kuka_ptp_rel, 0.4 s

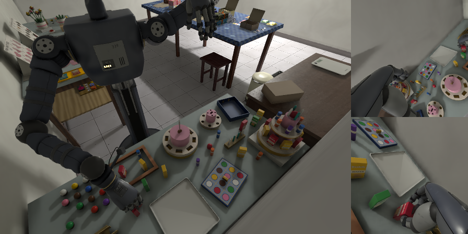R joints 51 29 -65 80 51 -51 9, 615 -89 63, 0 0 -100, 80 60 0, 15, tips 15 26 125, 15 70 125, 6 43 74, -10 40 65, -22 39 59. L joints 30 108 25 130 -65 92 -135, 310 314 521, 0 0 -100, -100 0 0, 96, tips 15 12 123, 21 -106 124, 4 -106 125, -13 -107 122, -28 -104 102. Torso joints 760. Base. Camera 876 16 740, -65 22 -73, 38 93 -5

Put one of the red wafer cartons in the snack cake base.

R: PTP_REL {A1 0.25, A2 0.14, A3 0.12, A4 0.41, A5 0.11, A6 -0.45, A7 0.16}
R: GRIP(0.0)
R: SET_thumb({thumb_x 0.9, thumb_y 6.4, thumb_z -2.5})
R: SET_index({index_x 0.4, index_y -6.9, index_z -2.4})
R: SET_middle({middle_x 0.1, middle_y 0.1, middle_z -3.7})
R: SET_ring({ring_x 0.0, ring_y 0.0, ring_z -3.6})
R: SET_little({little_x 1.0, little_y 0.8, little_z -3.2})
